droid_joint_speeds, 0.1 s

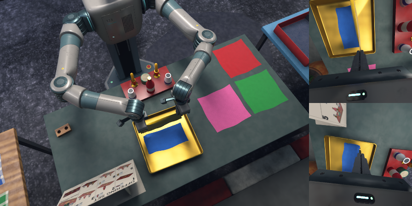R joints 99 23 -96 77 -81 90 -34, 706 -135 196, -1 1 -100, -100 6 1, 2. L joints 90 17 -79 71 86 -100 -39, 717 81 198, 0 0 -100, -100 5 0, 2. Torso joints 679. Base. Camera 1058 -165 1274, -38 13 -92, 41 91 -4

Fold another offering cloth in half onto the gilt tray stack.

[0.00, 0.01, 0.00, 0.01, 0.00, 0.00, 0.00, 0.98, 0.00, 0.00, 0.00, 0.00, 0.00, 0.00, 0.01, 0.98, 0.000, -0.001, -0.031, -0.01]
